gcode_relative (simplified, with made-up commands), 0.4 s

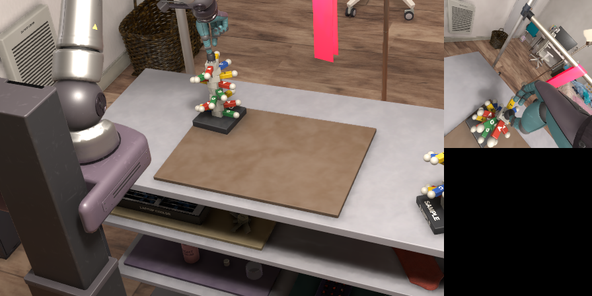R 625 -7 257, 0 0 -100, 95 30 0, 30, tips 15 26 124, 24 71 125, 6 71 126, -10 41 66, -22 39 60. Base. Camera -837 -837 1176, 69 40 -60, 42 -90 -12

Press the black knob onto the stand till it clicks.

G91 G1 X-1.9 Y-1.3 Z-18.4 A0.0 B0.0 C0.0 S22.1
M100 (thumb) -0.3 5.9 0.1
M100 (index) 0.0 -4.9 0.0
M100 (middle) 0.0 -6.4 0.0
